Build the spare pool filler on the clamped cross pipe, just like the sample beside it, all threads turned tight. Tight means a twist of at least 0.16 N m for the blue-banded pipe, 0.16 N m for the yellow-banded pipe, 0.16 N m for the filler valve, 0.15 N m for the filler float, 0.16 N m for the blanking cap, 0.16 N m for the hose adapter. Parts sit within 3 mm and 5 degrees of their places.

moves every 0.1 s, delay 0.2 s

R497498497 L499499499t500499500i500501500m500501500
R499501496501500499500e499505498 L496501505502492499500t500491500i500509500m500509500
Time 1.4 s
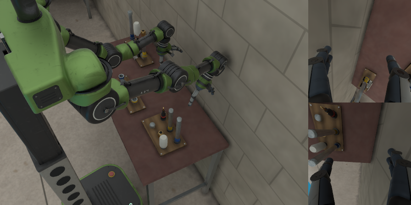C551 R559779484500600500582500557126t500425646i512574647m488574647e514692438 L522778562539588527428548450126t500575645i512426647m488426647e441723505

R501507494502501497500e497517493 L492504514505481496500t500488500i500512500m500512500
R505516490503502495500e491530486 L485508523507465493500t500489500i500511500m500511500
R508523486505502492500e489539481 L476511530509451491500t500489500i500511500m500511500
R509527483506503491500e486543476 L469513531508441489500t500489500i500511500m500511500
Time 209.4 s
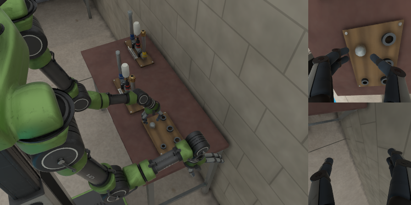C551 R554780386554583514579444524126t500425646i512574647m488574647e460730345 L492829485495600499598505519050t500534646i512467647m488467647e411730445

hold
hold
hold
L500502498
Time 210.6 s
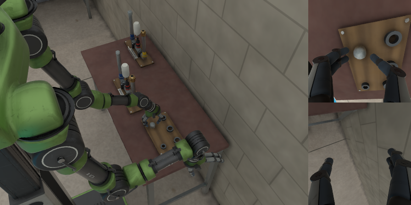C551 R554780385554583514579444524126t500425646i512574647m488574647e460730344 L493837483496600499598504517050t500534646i512467647m488467647e418728448

L499504499
Lt500501500
hold
hold
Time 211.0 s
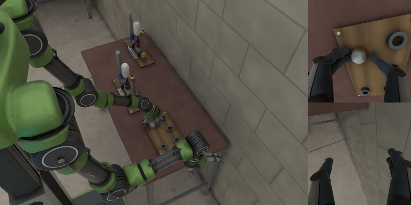C551 R554780385554583514579444524126t500425646i512574647m488574647e460730344 L493840483496600499598504517049t500533645i512467647m488467647e420728449

Lt500496500i500505499m500504500
Lm500505500
Lt500496500i500505500m500505500
Lt500496500i500505500m500505500
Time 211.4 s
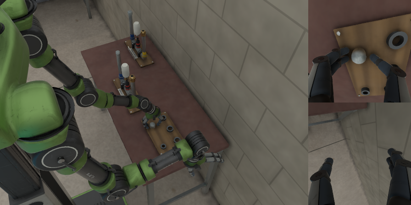C551 R554780385554583514579444524126t500425646i512574647m488574647e460730345 L493840483497600499598503517047t500533645i512469647m488468647e420728449

Lt500496500m500505500
Lt500496500i500505500m500505500
Lt500496500i500505500m500505500
Lt500496500m500505500
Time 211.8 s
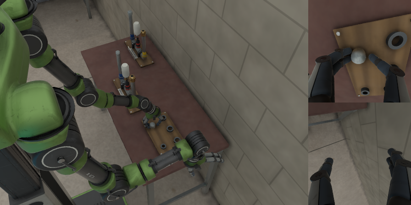C551 R554780385554583514579444524126t500425646i512574647m488574647e460730345 L493840483497600499598503517039t500530645i512474646m488474647e420728449

Lt500496500i500505500m500505500
Lt500501500i500505500m500505500
Li500505500m500505500
Lt500496499i500502499m500503499
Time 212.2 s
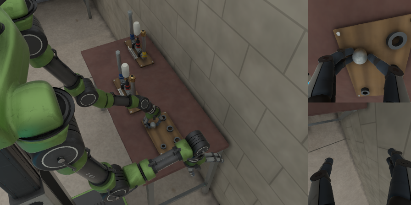C551 R554780385554583514579444524126t500425646i512574647m488574647e460730345 L493840483497600499598503517032t500528645i512479647m488479647e420728449

Lt500485496i500508497m500509497
Lt500476492i500515494m500515494
L499499498t500474490i500517493m500518493
L499491501500499500500i500518493m500519492
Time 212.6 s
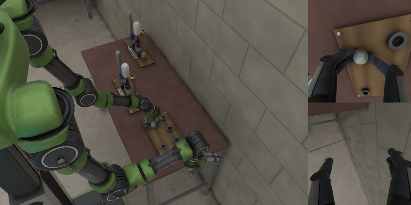C551 R554780385554583514579444524126t500425646i512574647m488574647e460730344 L493840483496600499598504517027t500525644i512481646m488481646e420728449

L501481507500497500500t500477491
L504471524500494500500
L507464540500490501500
L510461556500488501500
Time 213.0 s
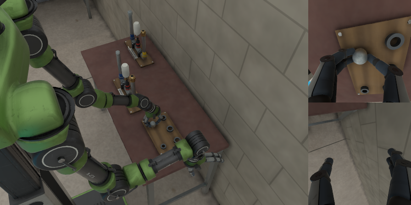C551 R554780385554583514579444524126t500425646i512574647m488574647e460730344 L493836485496600499598504520026t500525644i512481646m488481646e417729448

L510460564500487501500
L506459566500486500500
L501457566500486500500
L493453563501486500500
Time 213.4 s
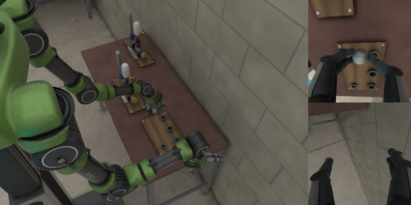C551 R554780385554583514579444524126t500425646i512574647m488574647e460730344 L496823504496600498594505533026t500525644i512481646m488481646e420726455

L486449559501486501500
L480446555501486501500
L475445552500487500500
L472444550500487500500
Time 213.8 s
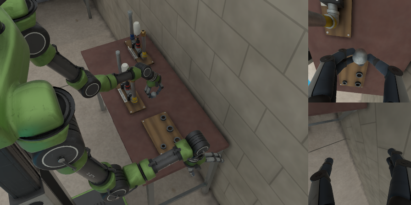C551 R554780385554583514579444524126t500425646i512574647m488574647e460730344 L492806526496600497587505549026t500525644i512481646m488481646e420725461

L471444549500487500500
L471443549500487501500
L471444549500487501500
L470445549500488501500
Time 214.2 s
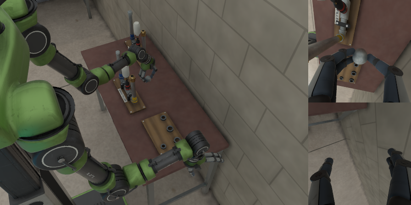C551 R554780385554583514579444524126t500425646i512574647m488574647e460730344 L483788543497600497579505561026t500525644i512481646m488481646e417724465

L466447548501487500500
L459452547501487500500
L451460545501485500500
L442471542500485501500
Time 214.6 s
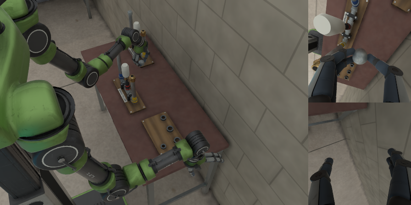C551 R554780385554583514579444524126t500425646i512574647m488574647e460730344 L474773557497600497571504571026t500525644i512481646m488481646e416721473

L435482537500484501500
L433491533500484501500
L435498527500485500500
L448504520500488500500
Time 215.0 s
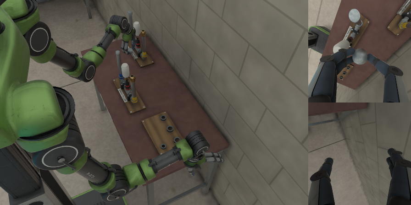C551 R554780385554583514579444524126t500425646i512574647m488574647e460730344 L454766570497600496557505582026t500525644i512481646m488481646e411720479

L463508514500491500500
L479508507
hold
hold
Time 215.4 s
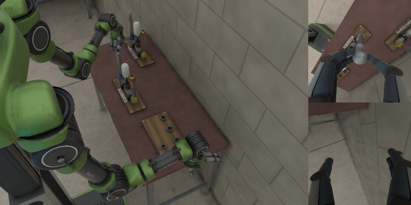C551 R554780385554583514579444524126t500425646i512574647m488574647e460730344 L440768576498600495547505588026t500525644i512481646m488481646e407720481

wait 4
L499498498
Lt500478493i500519493m500520492
hold
hold
L500499498
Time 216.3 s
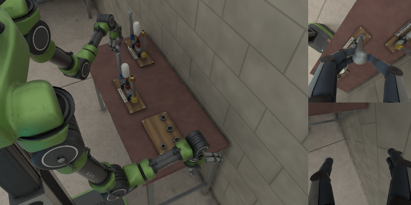C551 R554780385554583514579444524126t500425646i512574647m488574647e460730344 L439769576498600495547505588026t500525644i512481646m488481646e406720480

hold
hold
L499500498501500500500
L499502498
L499504498
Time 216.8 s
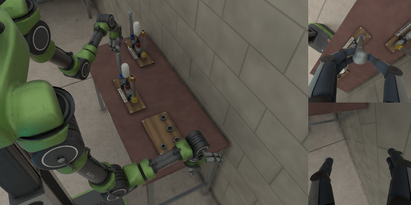C551 R554780385554583514579444524126t500425646i512574647m488574647e460730344 L440769576498600495547505588026t500525644i512482646m488481646e406720480

L499505498
L499506498
L499506498
L500506498
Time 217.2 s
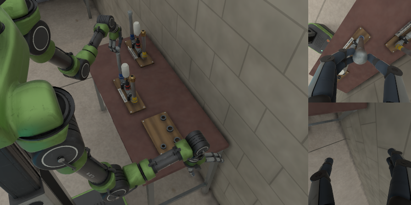C551 R554780385554583514579444524126t500425646i512574647m488574647e460730344 L439771576498600496547505588026t500525644i512482646m488481646e406720480

L500506498
L500506498
L499505499501502501500
L499503499501514501500
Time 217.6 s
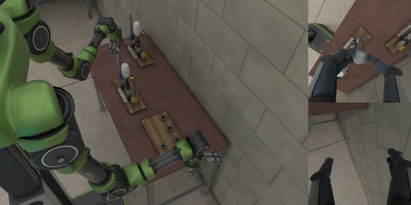C551 R554780385554583514579444524126t500425646i512574647m488574647e460730344 L440773576498600496547504588026t500525644i512482646m488481646e406720480

L499501499500529501500
L499501499500548500500
L499501500500562500500
L500501499500571500500
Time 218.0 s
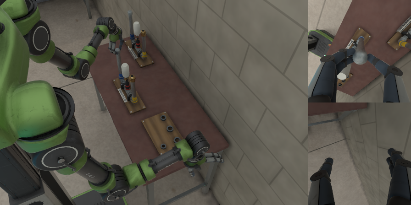C551 R554780385554583514579444524126t500425646i512574647m488574647e460730344 L440774576496600497567505574026t500525644i512482646m488481646e406719481

L500501499500575501500
L501501499499577501500
L501501498499577501500
L501501498499577501500
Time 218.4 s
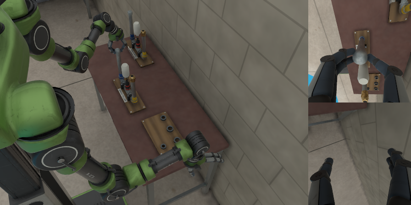C551 R554780385554583514579444524126t500425646i512574647m488574647e460730344 L440774576493600501600507505026t500525644i512482646m488481646e405713490

L501501497500577502500
L500501497500577501500
L500501497500577501500
L499501497499577501500
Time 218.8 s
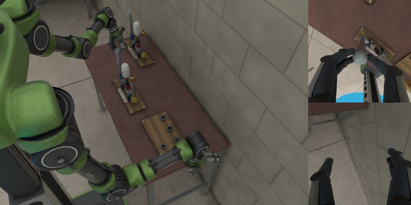C551 R554780385554583514579444524126t500425646i512574647m488574647e460730344 L440774576494600507569509429026t500525644i512482646m488481646e409702502

L499500497499577501500
L499500497499577501500
L499500497500577501500
L499500497500577501500
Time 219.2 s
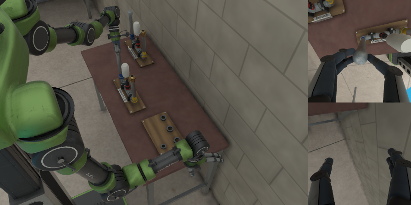C551 R554780385554583514579444524126t500425646i512574647m488574647e460730344 L440774576501600509493509401026t500525644i512482646m488482646e416689510

L498500498500577501500
L498500498501577502500
L498500498501577502500
L499500498501577501500
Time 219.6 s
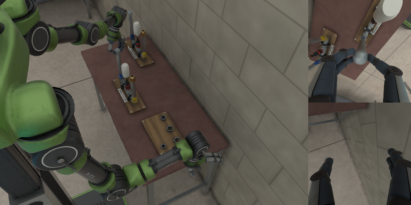C551 R554780385554583514579444524126t500425646i512574647m488574647e460730344 L440774576508600505421509439026t500525644i512482646m488482646e420694506

L499500499501577501500
L499500499501577501500
L499500499502577501500
L499500499502577501500
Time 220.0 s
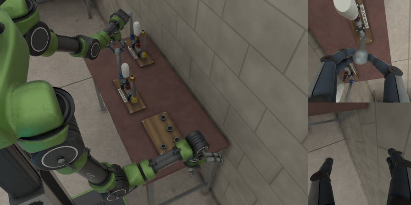C551 R554780385554583514579444524126t500425646i512574647m488574647e460730344 L440774576509600497405509529026t500525644i512482646m488482646e418706494

L499500500502577501500
L499500500501577501500
L500500500501575500500
L500500500502567500500
